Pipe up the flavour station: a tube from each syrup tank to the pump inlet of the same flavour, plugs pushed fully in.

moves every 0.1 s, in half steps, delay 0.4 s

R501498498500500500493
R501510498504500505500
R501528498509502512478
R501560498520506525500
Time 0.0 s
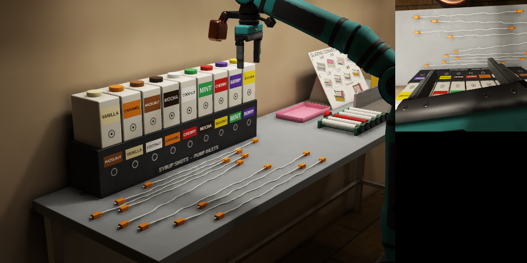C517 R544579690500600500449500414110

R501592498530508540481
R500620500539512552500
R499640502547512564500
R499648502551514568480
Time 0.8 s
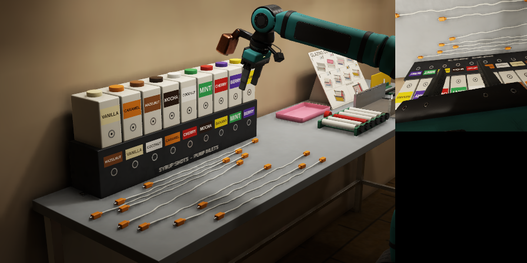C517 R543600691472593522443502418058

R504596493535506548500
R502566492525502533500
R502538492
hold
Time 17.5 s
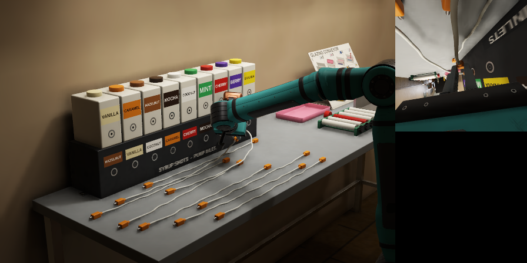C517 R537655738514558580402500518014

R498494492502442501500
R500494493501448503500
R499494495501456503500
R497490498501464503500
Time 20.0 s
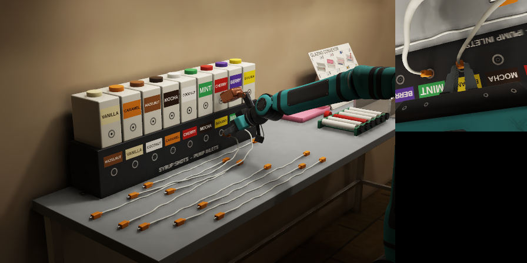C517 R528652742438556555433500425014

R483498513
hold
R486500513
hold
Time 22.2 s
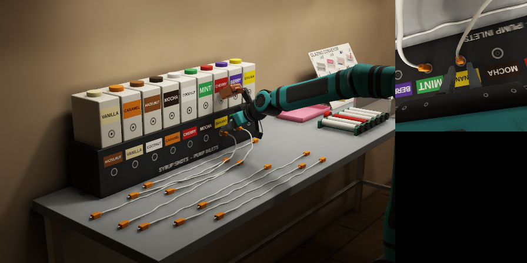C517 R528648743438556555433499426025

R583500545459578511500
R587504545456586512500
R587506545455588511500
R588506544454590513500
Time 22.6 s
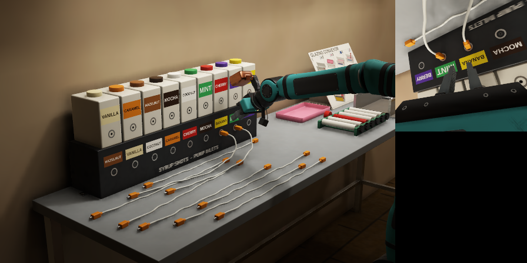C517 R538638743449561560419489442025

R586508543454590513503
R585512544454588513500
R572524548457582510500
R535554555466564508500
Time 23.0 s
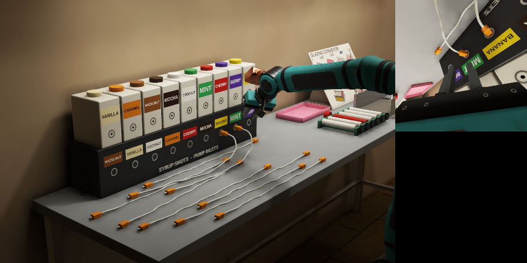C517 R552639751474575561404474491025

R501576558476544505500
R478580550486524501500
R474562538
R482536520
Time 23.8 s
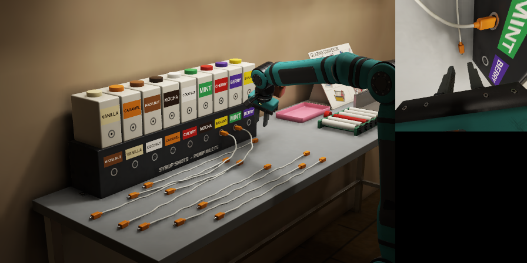C517 R563652766499591542420474555028

hold
hold
R499496497
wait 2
R497512501
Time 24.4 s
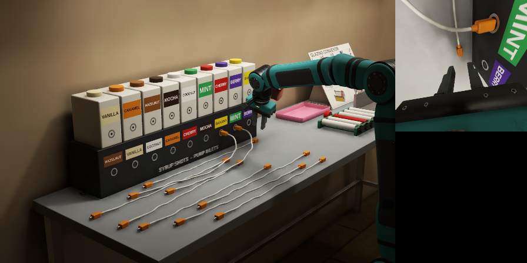C517 R561654767499591542421474555028

R494532503
R490556510500502500500
R486572513
R488570514
R489560512
R494536506
R496518502
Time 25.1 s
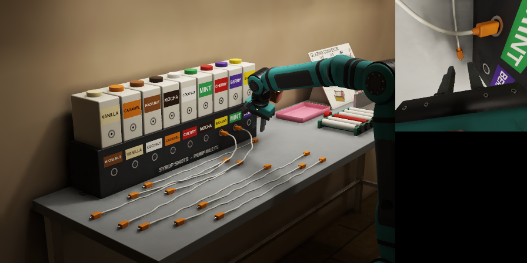C517 R560658768500591542421474555028

hold
hold
hold
hold
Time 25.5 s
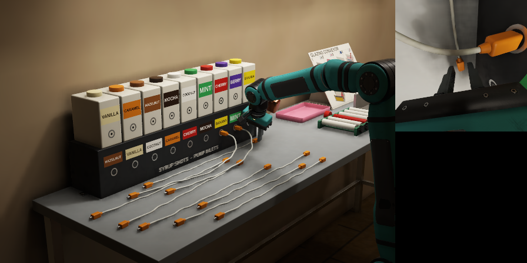C517 R558668770500591542421474556028

R499498497500500500491
R500500496500500500486
hold
R501500498500500500492
R501500498500500500492
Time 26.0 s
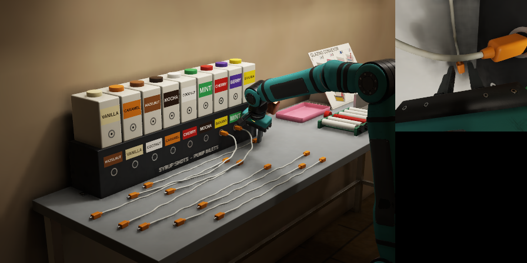C517 R558669771500591542421474556028

R501500498500500500492
hold
hold
R510488494
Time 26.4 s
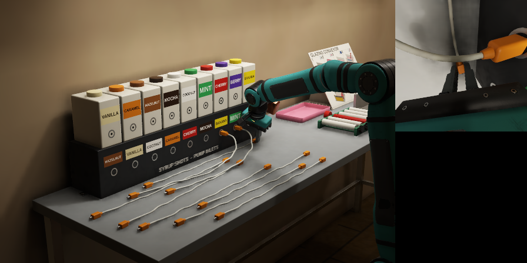C517 R558669770500591542421474556015

R523476492499504497500
R554474503490516490500
R584478518481528480500
R605490535473536471500
R609498539471540470500
R583510532478532474500
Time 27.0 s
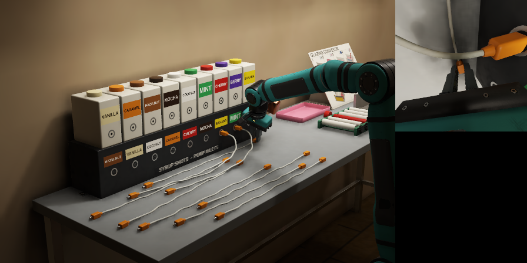C517 R559669770500591542421474556014

R552520518487520483500
R524520507
hold
hold
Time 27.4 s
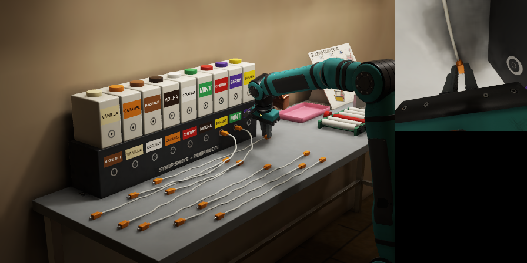C517 R573667774516594530429490570014

hold
R503502499498500499511
hold
R503502499
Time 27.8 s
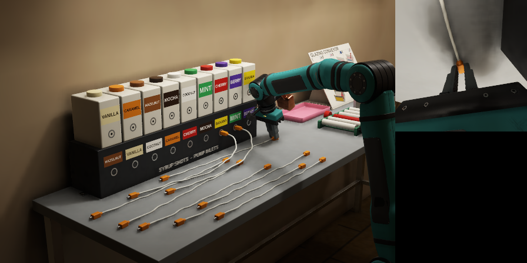C517 R579669777525594523435499576014

hold
R500488493505500496500
R498472492512498491500
R493448484524496482500
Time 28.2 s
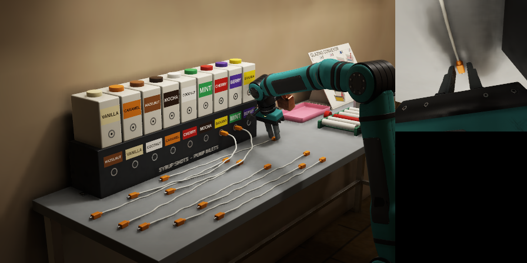C517 R579670777526594522435500576025

R490418478537494471500
R485392470551492460500
R480372466559492453500
R481394468556492454500
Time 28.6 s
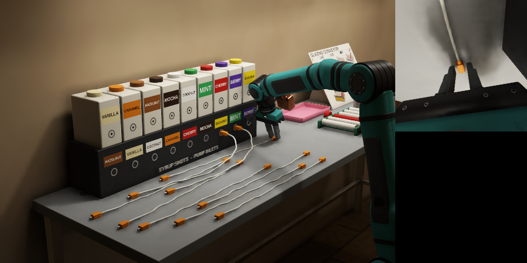C517 R579669777527593524435500576025

R485450478547492462500
R493504489533494475500
R497538498518496485500
R502538501
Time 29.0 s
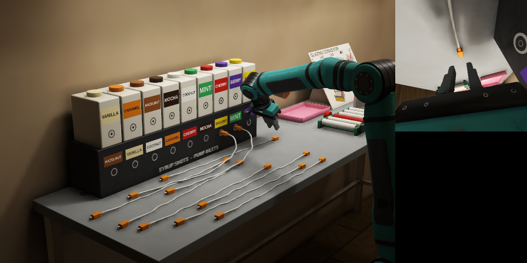C517 R577655773542579545432495573025

hold
R501512498
hold
hold
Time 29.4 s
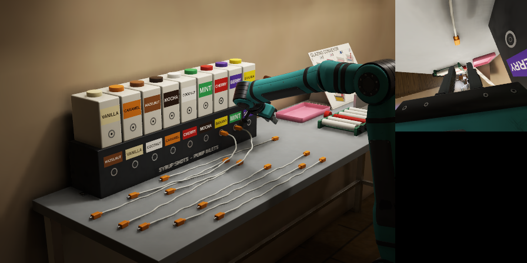C517 R575651771551560561428491569025

hold
hold
R505512503502502501500
R510530510
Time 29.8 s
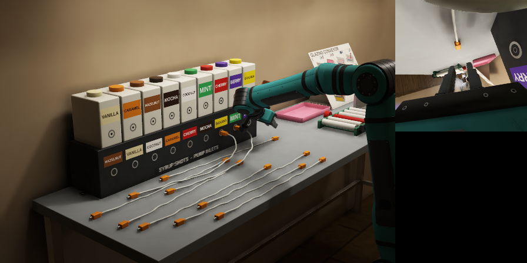C517 R575654771552559562428492569025

R517554519500504500500
R522568526500504500500
R522568526
R518556522
R511536513
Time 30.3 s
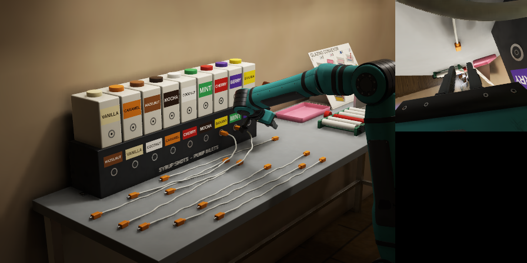C517 R576657772552559562428491569025

hold
hold
R501500498500500500493
hold
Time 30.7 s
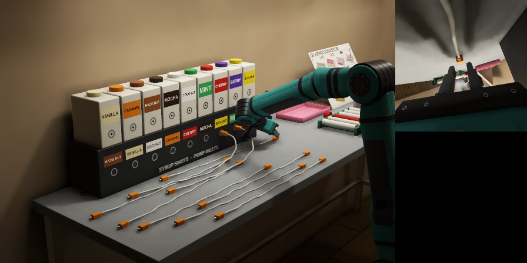C517 R579667776553559561429491570025

hold
hold
R501498498501500498495
hold
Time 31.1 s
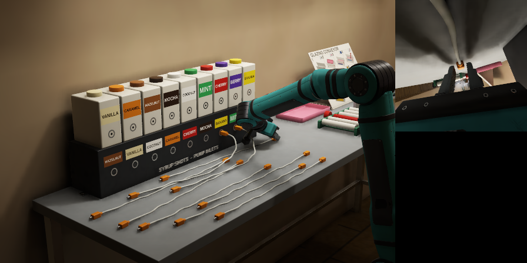C517 R579669777553559561430491570022

R501498498500500500493
R501498498500500500493
R501496498500500500493
hold
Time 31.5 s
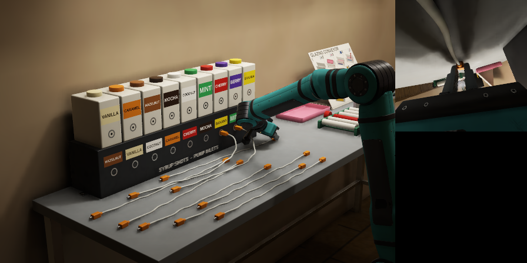C517 R579669777553559561430491570015

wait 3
R503480490
R505458480
R505422464
R505396452502496501500
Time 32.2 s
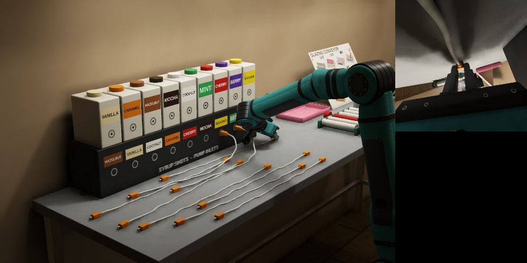C517 R579669777553559561429491570014

R501388450501476498500
R496396454502452497500
R490426469503428495500
R485458482503412495500
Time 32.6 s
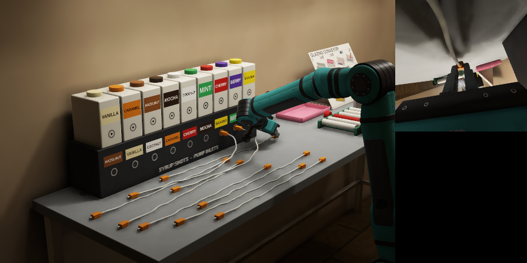C517 R580664775553559561429491570014

R480482491503404495500
R479494493503402495500
R479498493504408498500
R482498492503418499500
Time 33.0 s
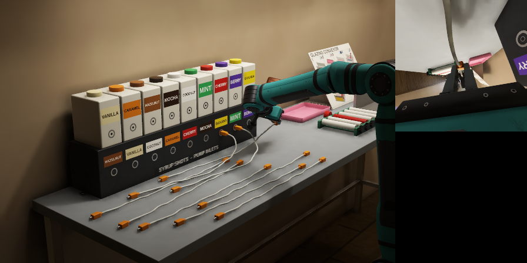C517 R579649768542558570417492556014

R483498490503428499500
R486496492503442499500
R490496494503454499500
R494496494503462499500
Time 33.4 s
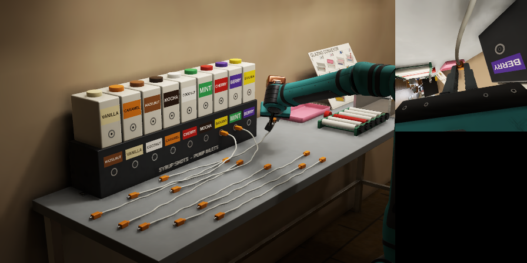C517 R576647767500556583400496503014

R496498495503468499500
R496498495503470499500
R496496495501470498500
R494498494501470498500
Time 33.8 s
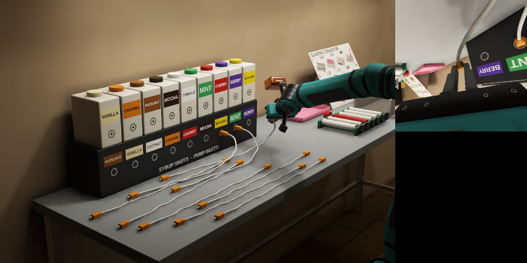C517 R574647766477556580403496475014

R494496494501468498500
R491498495501466498500
R491498495501466498500
R490498494503466499500
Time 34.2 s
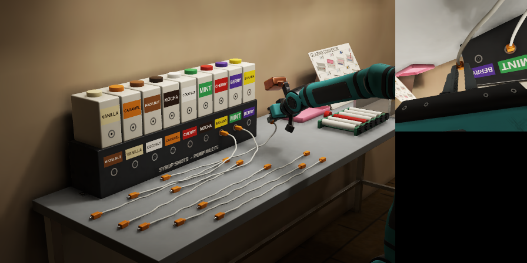C517 R573647765464556575409497459014

R490498494503466499500
R474504508503466499500
R449516533503468499500
R433524549501474498500
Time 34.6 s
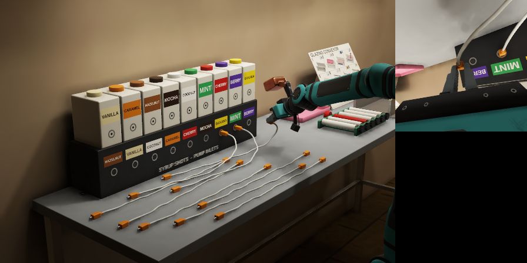C517 R572648765453556568417498444014

R436526551
R453516538
hold
hold
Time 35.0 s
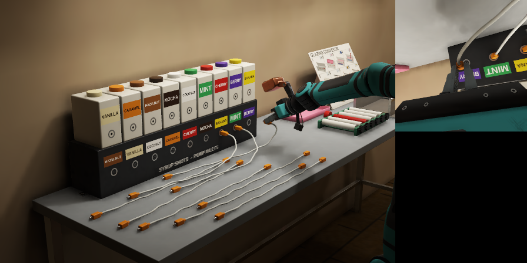C517 R568649766442556559428500430014

hold
R501498498
hold
hold
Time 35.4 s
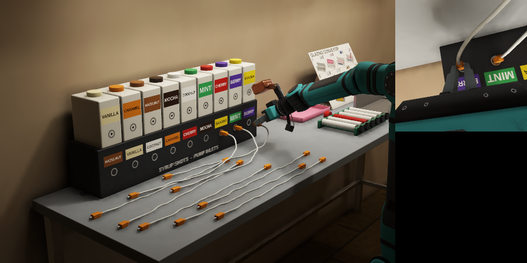C517 R560652773439556555433500426014

R496498502
R488498509
R481498517
R477498519
R477498519
R477498519
